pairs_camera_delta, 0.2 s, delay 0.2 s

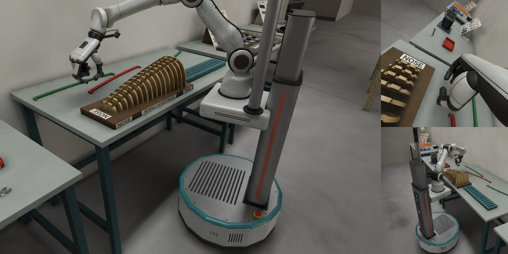R -459 -207 1206, 2 85 53, -65 41 -64, 14, tips 24 42 155, 25 91 157, 9 62 106, -14 57 94, -30 55 85. Base. Camera 1381, 6 -86 -51

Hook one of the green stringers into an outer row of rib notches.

position x=+29 y=-47 z=+85 rotation rx=-0.8 ry=+7.0 rz=+1.3 grip=+1 thumb thumb_x=+0 thumb_y=+0 thumb_z=+0 index index_x=+0 index_y=+0 index_z=+0 middle middle_x=+0 middle_y=+1 middle_z=+0 ring ring_x=+0 ring_y=+1 ring_z=+0 little little_x=+1 little_y=+0 little_z=+0 | base forward=+0 left=+0 turn_left=+0.0
